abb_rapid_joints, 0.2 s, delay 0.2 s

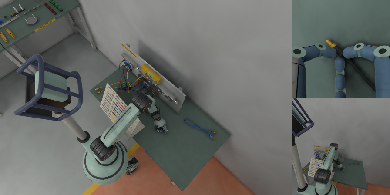R joints -1 55 107 -69 38 -20, 426 -136 765, -4 -57 -82, 5 82 -57, 13, tips 0 -18 132, 14 5 131, -10 3 133. Torso joints 304. Base. Camera 66 -338 2278, 28 32 -90, 72 -69 -2
MoveAbsJ [-0.9,55.2,107.4,-69.2,37.8,-19.7], vmax, fine, tool0;
g_MoveTo 12.8;
Set_thumb [0.0,-18.2,131.7];
Set_index [13.8,4.8,131.2];
Set_middle [-10.1,2.8,132.5];
Set_torso [304.5];
Set_base [0.0,0.0,0.0];

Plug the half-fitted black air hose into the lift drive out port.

MoveAbsJ [-0.7,56.1,107.0,-70.0,37.9,-19.1], vmax, fine, tool0;
g_MoveTo 0.0;
Set_thumb [0.0,-15.2,130.7];
Set_index [9.8,5.8,130.2];
Set_middle [-5.1,2.8,129.5];
Set_base [0.2,0.0,0.0];
